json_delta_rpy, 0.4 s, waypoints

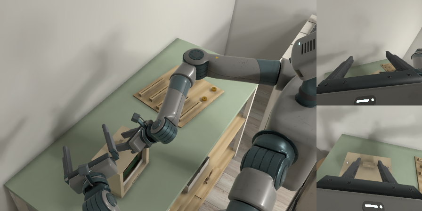R 596 254 202, 73 5 -68, 7 -100 0, 67. L 570 437 408, 77 -63 -11, -54 -74 41, 128. Base. Camera 32 896 1223, 38 -61 -70, -83 -55 4

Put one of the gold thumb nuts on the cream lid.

{"right": {"position": {"x": -6.6, "y": -55.7, "z": 33.0}, "rotation": {"roll": -2.3, "pitch": 3.5, "yaw": 4.8}, "grip": 0.32}, "base": {"forward": -0.2, "left": -0.1, "turn_left": 0.0}}
